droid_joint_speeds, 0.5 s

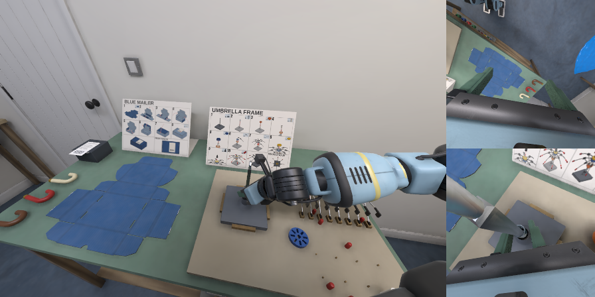R joints 115 53 -107 128 -137 56 68, 503 -167 924, 58 25 -77, 39 -92 -1, 32. L joints 24 129 22 87 130 -108 12, 370 467 1291, 0 0 -100, 0 100 0, 110. Torso joints 430. Base. Head -12 36. Camera 187 -18 1356, 79 -17 -59, -21 -98 0

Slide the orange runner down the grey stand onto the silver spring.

[0.19, 0.22, 0.11, 0.15, 0.57, 0.41, 0.45, 0.71, 0.01, 0.00, 0.00, -0.01, 0.00, -0.01, 0.00, 0.00, -0.002, 0.000, 0.000, 0.000, 0.00, 0.00]
